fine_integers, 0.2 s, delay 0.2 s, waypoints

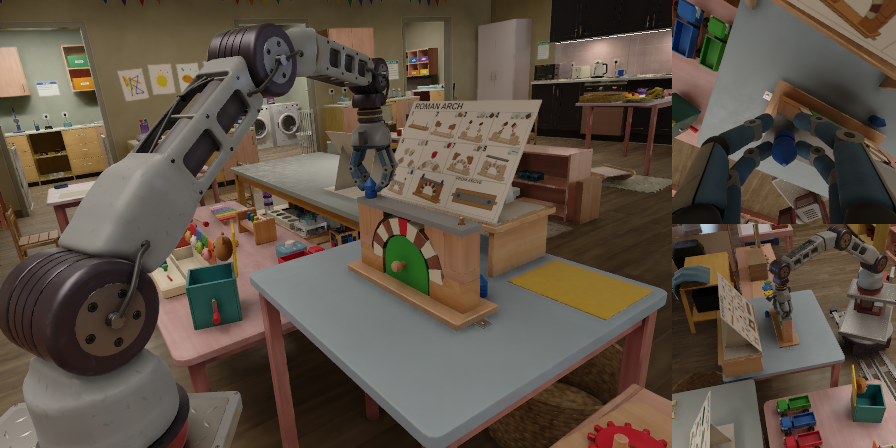R 928 -365 222, 1 0 -100, -47 -88 -1, 21, tips 19 -18 146, 18 18 147, -18 20 147, -18 -20 147. Base. Camera -126 -319 472, 95 5 -31, 2 -100 -9
92791,-36490,22185,-30406,7643,-175,2084,1856,-1849,14637,1842,1835,14670,-1842,1954,14677,-1842,-1960,14681,0,0,0

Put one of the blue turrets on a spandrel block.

92798,-36495,22142,-30406,7641,-187,4132,1856,-2991,14640,1842,2964,14672,-1842,454,13756,-1842,-360,13768,-20,-13,5
